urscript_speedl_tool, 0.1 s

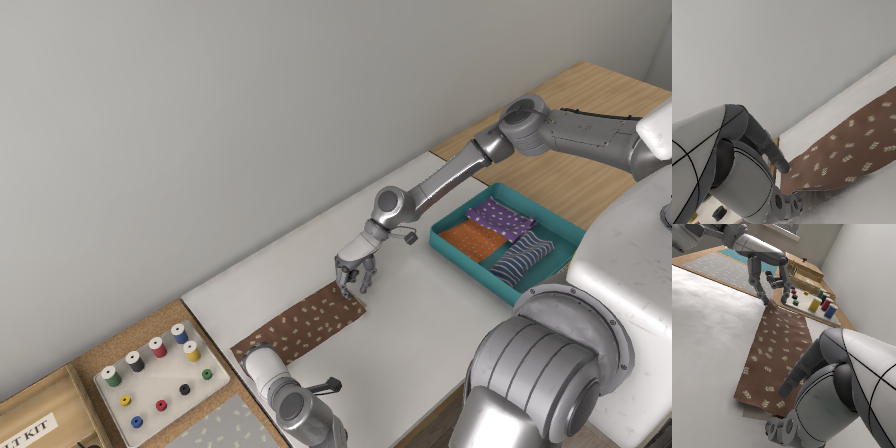R -1 955 741, -3 97 -24, -90 -13 -41, 14, tips 15 30 134, 16 72 135, 7 47 80, -11 44 71. L -204 950 544, -30 86 41, 54 50 -68, 14, tips 15 -29 134, 17 -72 135, 7 -47 80, -11 -43 71. Base. Camera 1783, -4 70 71, 100 5 0

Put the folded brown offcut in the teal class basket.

speedl(in_tool([-0.007, -0.048, -0.009, 0.00, 0.00, 0.00]), a=5) # right
rq_move(222) # right
set_thumb([0.000, 0.000, 0.000]) # right
set_index([0.000, 0.000, 0.000]) # right
set_middle([0.000, 0.000, 0.000]) # right
set_ring([0.000, 0.000, 0.000]) # right
speedl(in_tool([0.001, 0.040, -0.023, 0.00, 0.00, 0.00]), a=5) # left
rq_move(221) # left
set_thumb([0.000, 0.000, 0.000]) # left
set_index([0.000, 0.000, 0.000]) # left
set_middle([0.000, 0.000, 0.000]) # left
set_ring([0.000, 0.000, 0.000]) # left
set_base([0.000, 0.000, 0.00])
